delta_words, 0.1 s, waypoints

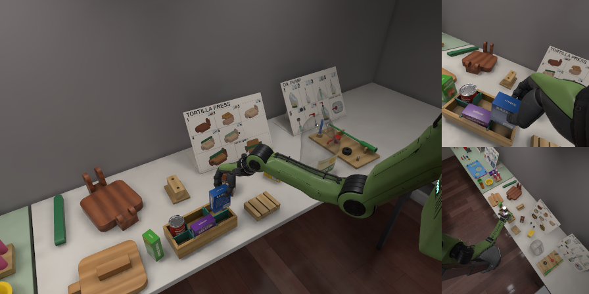R -17 734 743, -25 96 -15, -56 -1 83, 27, tips 16 25 124, 24 68 125, 7 68 125, -10 43 56. Base. Camera 1668, -2 59 81, 100 3 0

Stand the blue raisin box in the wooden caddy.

R right 7 down 22 tipnear 1 tipright 1 close 14t503535487i497482494m499482493r500500500 B500500500
